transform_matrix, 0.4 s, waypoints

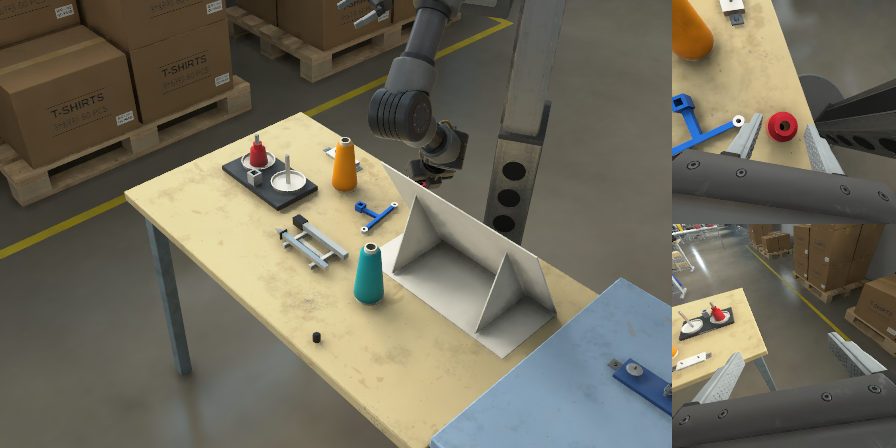R 461 -277 251, 69 58 -42, 67 -73 10, 110. L 101 252 67, 27 -46 -85, -86 -51 0, 55. Camera -158 1782 1211, 23 -73 -64, -95 -31 1
right matrix: 0.249 0.675 0.695 0.461 0.358 -0.731 0.582 -0.277 0.900 0.103 -0.423 0.251; gripper: 0.110
left matrix: 0.433 -0.860 0.271 0.101 -0.728 -0.511 -0.456 0.252 0.531 0.000 -0.847 0.067; gripper: 0.055

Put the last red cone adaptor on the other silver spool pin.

right matrix: 0.249 0.675 0.694 0.461 0.358 -0.730 0.582 -0.277 0.900 0.103 -0.423 0.251
left matrix: 0.433 -0.859 0.271 0.103 -0.730 -0.511 -0.454 0.250 0.529 -0.001 -0.849 0.063; gripper: 0.015
